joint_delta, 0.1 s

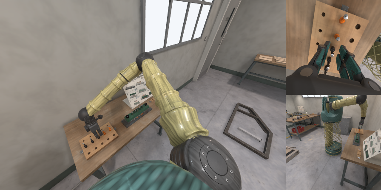R joints 104 28 54 114 -90 -59 -10, 625 -43 907, -1 0 -100, -100 -3 1, 30. Torso joints 750. Base. Camera 114 -57 1608, 57 -51 -64, -66 -75 0

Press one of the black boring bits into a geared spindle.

R481493489491477516511500 B500500500
